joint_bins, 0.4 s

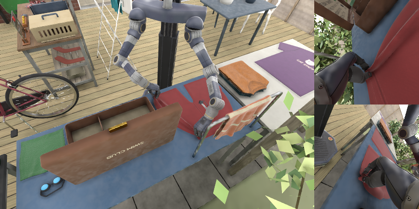R joints 18 49 -63 76 81 -85 -89, 444 29 829, 17 18 -97, -63 77 3, 0, tips 14 38 125, 22 54 125, 1 53 126, -13 48 122, -28 49 109. L joints 41 62 -50 38 70 -58 -68, 680 395 825, 19 17 -97, -74 67 -3, 1, tips 17 -38 125, 21 -54 126, 8 -53 127, -12 -47 122, -28 -49 109. Torso joints 545. Base. Camera 1262 245 1806, -60 -14 -79, -26 97 2

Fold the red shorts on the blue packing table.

123 135 133 141 131 122 145 0 128 128 128 128 128 128 128 128 128 128 128 128 128 128 128 131 131 129 133 128 120 129 0 128 128 128 128 128 128 128 128 128 128 128 128 128 128 128 128 128 128 128
